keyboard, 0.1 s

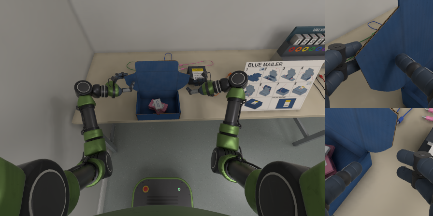R 165 604 517, -49 61 62, 76 -5 65, 42, tips 0 -29 145, 12 30 147, -12 29 147. L -187 592 553, 54 25 80, 75 29 -60, 39, tips 0 29 146, 12 -28 147, -12 -28 147. Base. Head 0 58. Camera 1576, 0 85 53, 100 0 0

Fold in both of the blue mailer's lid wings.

R> r2 w9 i6 q1 j1 x2 index 0 -2 0 L> x1
